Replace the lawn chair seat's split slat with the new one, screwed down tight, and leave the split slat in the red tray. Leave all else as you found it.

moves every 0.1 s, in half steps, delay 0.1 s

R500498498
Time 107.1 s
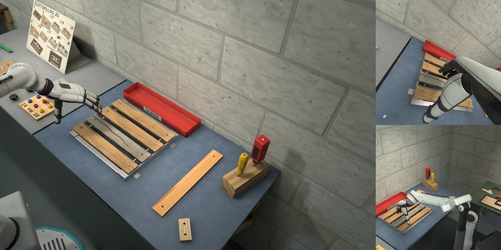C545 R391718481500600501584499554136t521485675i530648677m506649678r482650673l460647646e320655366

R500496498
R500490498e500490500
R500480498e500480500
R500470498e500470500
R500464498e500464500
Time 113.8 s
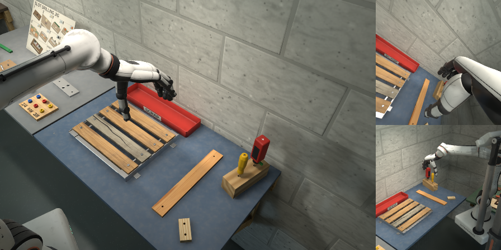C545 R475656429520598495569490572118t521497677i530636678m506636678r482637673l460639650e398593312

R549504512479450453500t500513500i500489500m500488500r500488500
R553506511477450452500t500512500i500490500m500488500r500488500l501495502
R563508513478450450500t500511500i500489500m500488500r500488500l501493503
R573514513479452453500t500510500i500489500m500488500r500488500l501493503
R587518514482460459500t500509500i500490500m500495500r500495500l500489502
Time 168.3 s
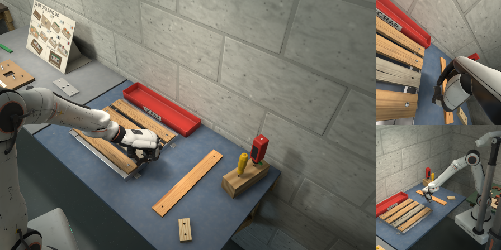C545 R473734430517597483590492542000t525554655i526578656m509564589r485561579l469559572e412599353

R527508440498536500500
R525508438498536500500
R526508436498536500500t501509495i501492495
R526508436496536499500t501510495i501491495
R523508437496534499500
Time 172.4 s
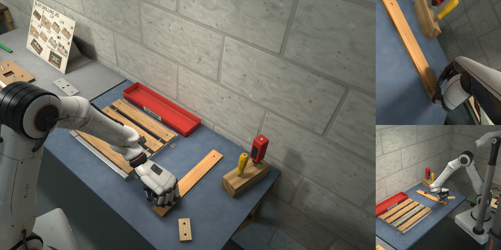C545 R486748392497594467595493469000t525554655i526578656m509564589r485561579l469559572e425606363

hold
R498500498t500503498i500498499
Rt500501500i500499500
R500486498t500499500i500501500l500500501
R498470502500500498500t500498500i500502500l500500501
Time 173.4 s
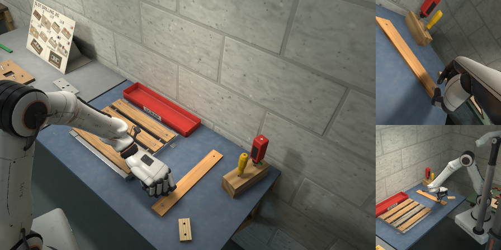C545 R482739400511597477589480459005t524547655i525585656m509562595r486558583l469557575e418604362

R439476586547512442500m500500503r500500503
R435480587548502445500m500501503r500500503l500500502
R435484589549494453500r500500503l500500502
R432488590544488464500m500501503r500500503l501500502
R432490590538484475500r500500503l501500502
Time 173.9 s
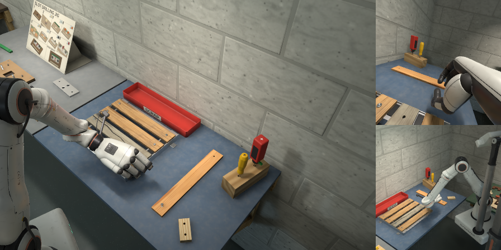C545 R467732426558581513569461439007t524546654i525587657m509562604r486557591l469556582e404611375

R430494590528480483500l501500502
R426496589518478491500l500499502
R424496589505480497500
R422496590491480502500
R422498592476478507500
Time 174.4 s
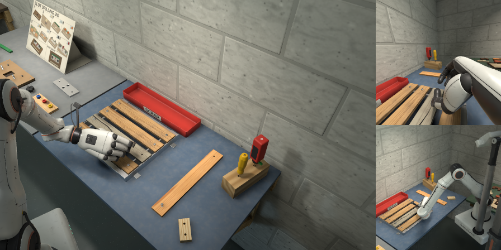C545 R448729453564566538573463442007t524546654i525587657m509562606r486557594l470555585e391619383

R423498588463474511500
R425498585450468514500
R428500583441462518500
R433502576439458520500
R437504569439454520500
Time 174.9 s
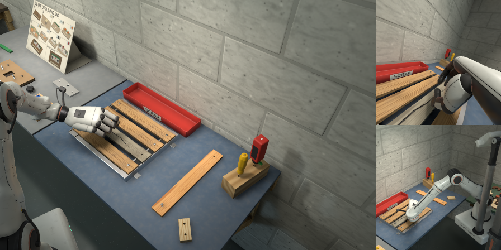C545 R426730476548585522587456478007t524546654i525587657m509562606r486557594l469555585e385625388

R438502565443450521500
R441500559450448522500
R446498552459450522500
R452500543468456518500
R464502533479464514500
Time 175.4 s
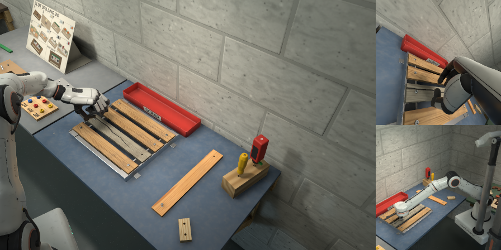C545 R408731492529595491590477538007t524546654i525587657m509562606r486557594l469555585e384630391

R474504525487472512500
R484508517492480509500
R490510510495488505500
R495508505
R498506502502496502500
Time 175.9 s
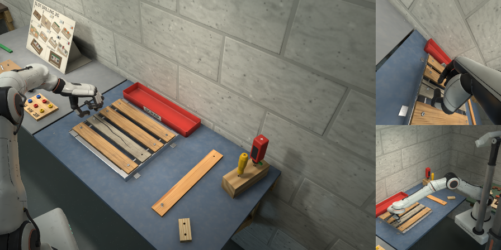C545 R401734499524595483579491560007t524546654i525587657m509562606r486557594l469555585e384633393

R500506498
hold
R500500498
hold
hold
hold
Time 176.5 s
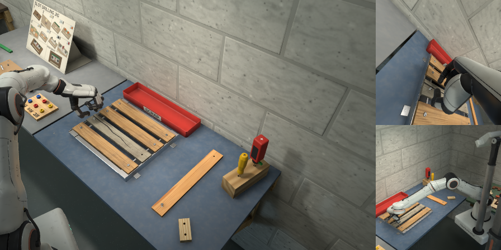C545 R401735499524596484578491561007t524546654i525587657m509562606r486557594l469555585e385633393

R502512498500498500500
R504524499
R504528499500498500500
R502524500500498500500
R500520498500498500500
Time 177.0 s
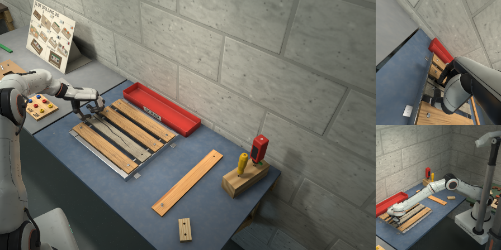C545 R401741500524596483577492563007t524546654i525587657m509562606r486557594l469555585e385635395

R500518498
R500516498
R500512498
R500506498
hold
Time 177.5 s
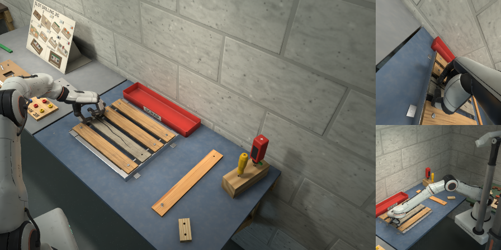C545 R401744500524596484577491563007t524546654i525587656m509562606r486557594l469555585e384637396

hold
R500498498t501504501i500495500
R500492498
Ri501495500
Rt500503500i500495500
Rt500503500i501495500
Rt500503500i501495500
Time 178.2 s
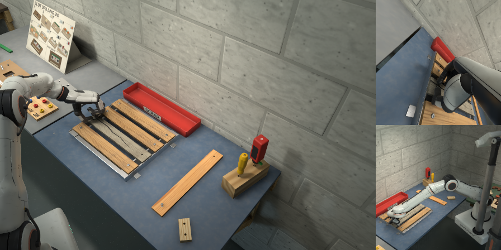C545 R401744500524596484577492563000t524551655i526581657m509562606r486557594l469555585e384637395

Rt500504500i501495500
Rt500500499i500499499
R501498496t501503498i500497498m500500497r500501498l501501498
Rm500499495r500500496l501501497
Rt501505498i501496498r500500496l501501496
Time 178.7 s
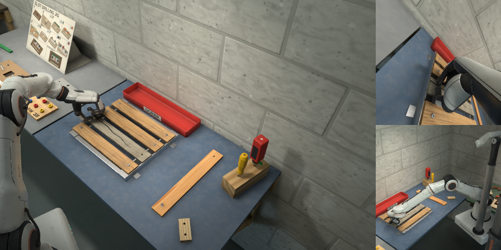C545 R401743500524596484577491563000t524552655i526577657m509562604r486557592l470556584e384636395

Ri501495498m500500495r500500496l500500496
Rt500504498i500496498m500500495r500500496l500501497
Rm500500496r500501496l500501497
R500496498m500500496r500501496l501501497
R500492498m500500496r500501496l500501497
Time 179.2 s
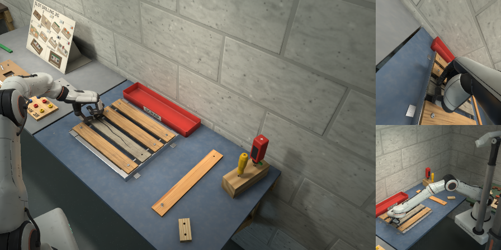C545 R401743500524596484577491563000t524552655i526577657m510562597r486557586l470557578e384636395

R500486498
R502480498m500501498r499502498l500501498
R507474497
R517470495500502500500
R543472490502506500500
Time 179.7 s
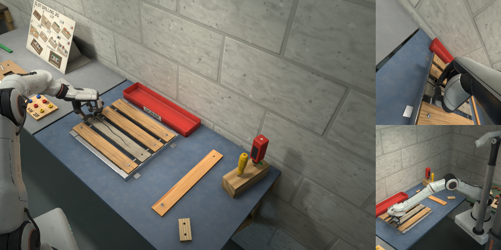C545 R402740500524596484577491563000t524552655i526577657m510563592r486559582l469559574e385634394

R568480488502510498500
R593488483502512498500
R609492478502514498500i501496498m500501499r500501499
R618494473502514498500
R620492472502510498500t501505498i501495498m500500498r500501498l500500499
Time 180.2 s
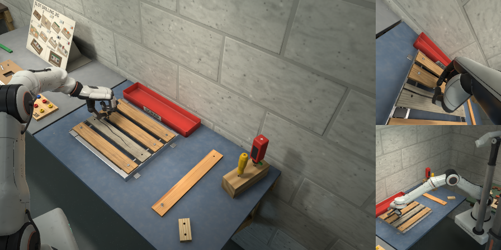C545 R425735495523596483583490554000t524552655i526577657m510563591r486560582l469559574e396628391

R618494471500508498500t501506497i501494497
R616494471500506498500t501507497m500500499l500500499
R617498467500504498500t500508496i501493496
R616498465t501509496i502492496m499501499
R618498463l501501499
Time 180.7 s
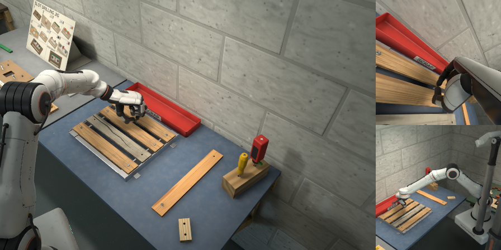C545 R455734488522596482586489549000t524552655i526577657m510563590r486560580l469559573e407624389

R614498462r499501499
R614498460
R617498459500498498500
R615498456500496500500
R611500456500496500500
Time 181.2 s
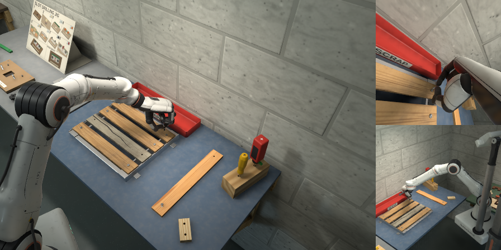C545 R488735477522596482586489550000t525553655i527577657m509564589r485561579l469560572e421621384

R610504451500494500500
R611508449500494500500
R609510447500494500500
R603508448500496500500
R592506450
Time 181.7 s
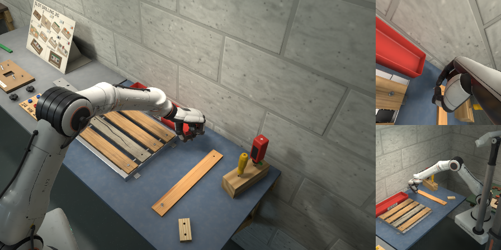C545 R519737464522596481584492554000t525553655i527577657m509564589r485561579l469560572e436622378

R576506457
R558506467
R540506476
R526506483
R517508489
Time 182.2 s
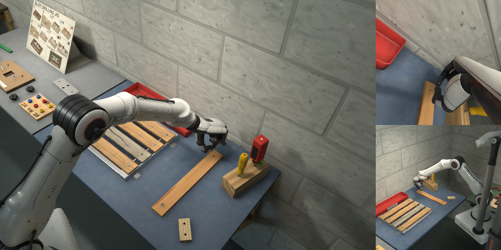C545 R538739454521596482583492555000t525553655i527577657m509564589r485561579l469560572e445624374

R509506494t501507497i501493496
R503504495t500504498i500495497
R501502496i499496497l500499501
R500502498m500499501r500500501
R500500498i501496498m500499502l501499501
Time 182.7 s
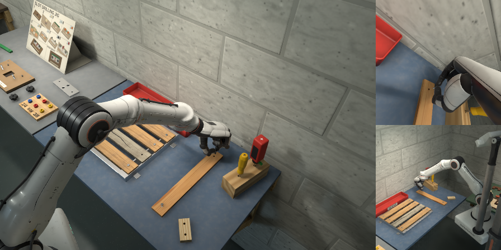C545 R541742452522596482583491555000t524553655i526577657m509564589r485561579l469560572e446626374

hold
hold
R496498499
R492500500
R490502500
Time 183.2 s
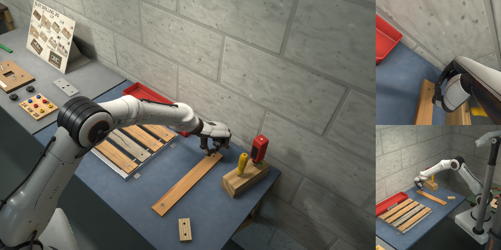C545 R541742452522596482583491555000t524553655i526577657m509563591r485561580l469559573e446626374

R490502500
R490502500
R490504500
R494504499
R501506496
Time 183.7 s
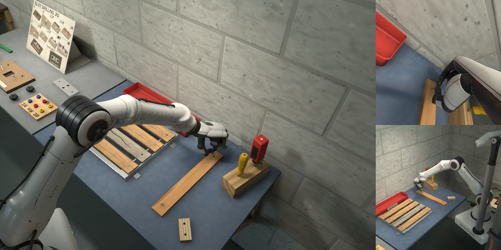C545 R538744453522596482583491555000t524553655i526577657m509563591r485561580l469559573e445626375

R505506495
R505506495
R505506497
R503504496
R503502496
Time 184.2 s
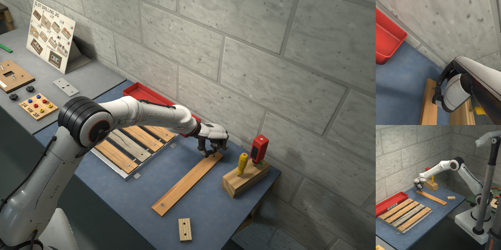C545 R539745453522596482583491555000t524553655i526577657m509563591r485561580l469559573e446627376

R500502498
R500502498
R498502498
R498502498
R498504498
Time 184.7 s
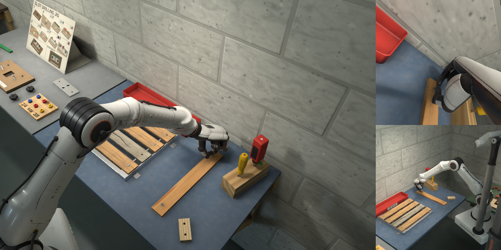C545 R539747453522596482583491555000t524553655i526577657m509563591r485561580l469559573e447628376

R498504498
hold
hold
Rt500503499r500500501l500500501
R500500498t500501499i500498499
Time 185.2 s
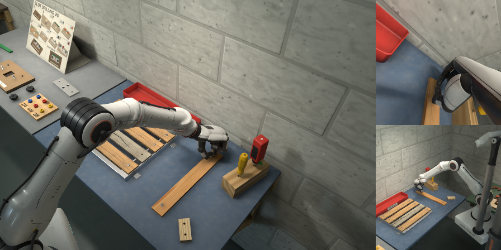C545 R539748453522596482583491555000t524553655i526577657m509563591r485561580l469559573e447628376

R500498498t500499500i500501500r500500499l500500499
R498492498r500500499l500500499
R498480498t500498500i500502500
R498472498t500494500i499508500m500498504r500498505l500500503
R501468496t500494500i499509500m500497506r500499506l502498507
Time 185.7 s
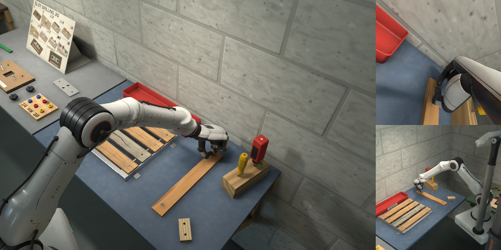C545 R539747453522596482583491555000t524552655i526578657m509563591r486561580l468559573e447627376

R501470496t500496500m500499510r500499504l501499504
R498472498i499502500m500500509r500497505l502497505
R498478498m500501507r500497505l501498504
R498488498r500498505l501499505
Rm500501502r500500503
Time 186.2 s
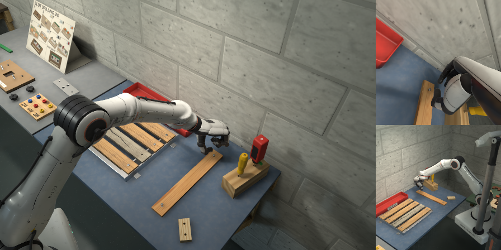C545 R539739453522596482583491555007t524546655i525587657m509561603r486556589l470555581e445624374

Rr500501502
Rr500501502l500500501
hold
Rt501496505i499506507
Rt500480518i496525519
Rt500458522i495546520
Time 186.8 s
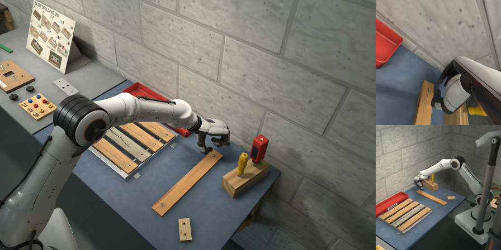C545 R539739453522596482583491555009t524545656i524589659m509562605r486557594l469555585e445624374

Rt500453514i498545510
Rt498464502i501526500
Rt497482498i502513497
Rt498491498
Rt499496499
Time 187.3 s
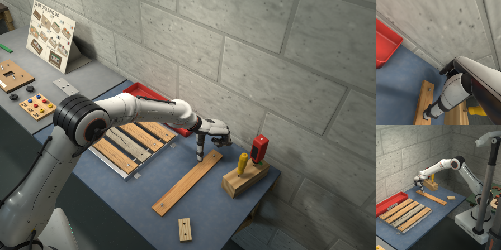C545 R539739453522596482583491555093t522488676i521644677m509562605r486557594l469555585e445624374

hold
R498498498500498500500t500501501i500493502
R494496499496490499500t500507502i500487502
R487492501491480494500t500511501i500484501
R477486503486466491500t500513501i500489500
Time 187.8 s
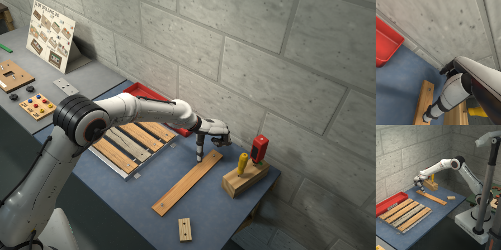C545 R539739453523595481581492558092t522487676i522640678m509562605r486557594l469555585e445624374

R469484504482454488500t500510500i500490500
R462482504479444485500t499510500i499488500
R458480506475438483500t500510500i500489500
R454478503475436483500t500510500i500489500
R451480502473432482500t500509500i500489500
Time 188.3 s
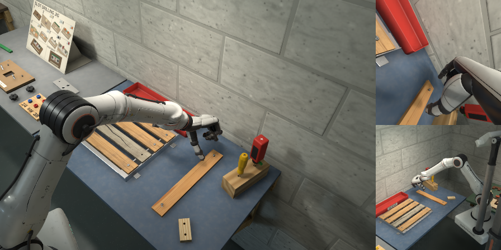C545 R531734455545587479546498589063t521506677i521619678m509562605r486557594l469555585e440617370

R451482502475434481500t500509500i500488500
R451484500477434481500t500509500i500495500
R449484500475434481500t500510500i500495500
R445484499477434481500t500510500
R439488500479434481500t500500499
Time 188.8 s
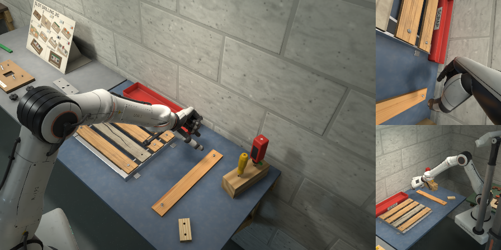C545 R518727458572569500479522595039t521523677i521605678m509562605r486557594l469555585e432608362

R434490501480434479500t500510498i501486497m500500498r500500498l501500498
R423492505481434482500t500504500i500499500m500500501r500500501l501500500
R410492510483434484500t500504500m500500501r500500501
R399494516488448489500r500500501l500500501
R391498522494468499500
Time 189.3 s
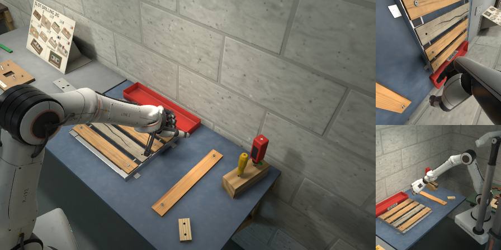C545 R499723463575558533438544565030t521530676i522601678m509562605r486557594l470555584e427604357

R388502528502498511500
R390506528508524522500
R401506524510542531500
R416506521513554537500
R429504516516560540500
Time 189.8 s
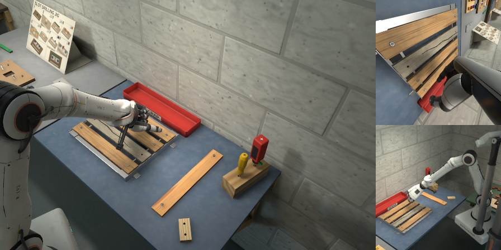C545 R470725470569565531436534569031t522530676i522603678m509562605r486557594l470555585e418602358

R438502514516562540500
R447500511515562538500
R453500511515560538500
R455498509515560536500
R458496508515562536500
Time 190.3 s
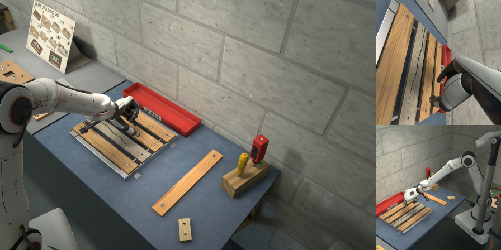C545 R452728473550586505481505598031t522530676i522603678m509562605r486557594l470555585e412602361

R456498505513562535500
R456500503513560535500
R457500501512558533500
R461504500510552529500
R467508499507542524500
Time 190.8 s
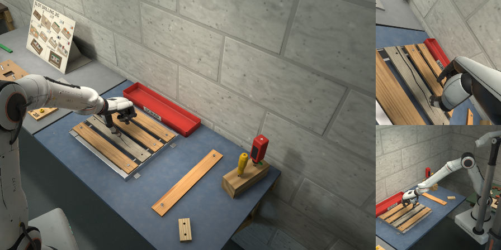C545 R438729474517598498540495592031t522530676i522603678m509562605r486557594l470555585e408603363

R476510497505532517500
R484510499502522511500
R490512498501514506500
R495510497501506504500
R496508497502502502500
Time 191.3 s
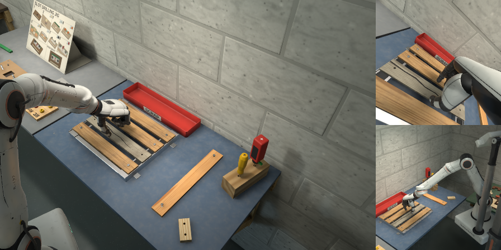C545 R431732475501600500565500576031t522530676i522603678m509562605r486557594l470555585e406604366

hold
R500500498
hold
hold
R501508496
R503518496500498500500
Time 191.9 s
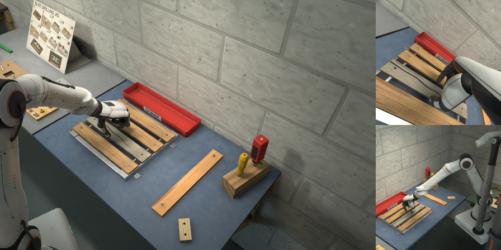C545 R430734475500600500566500575031t522530676i522603678m509562605r486557594l470555585e406605366

R503524496
R500524498
R498524498
R498522498
R500518498
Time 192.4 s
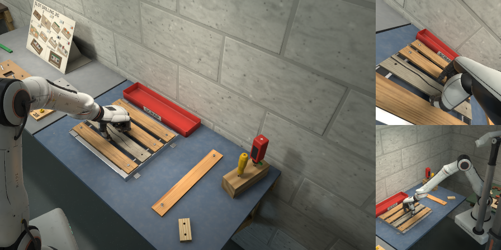C545 R431741475500600500565500576031t522530676i522603678m509562605r486557594l470555585e407607370

R501518496
R501518496t500499501
R499520496
hold
R499520494
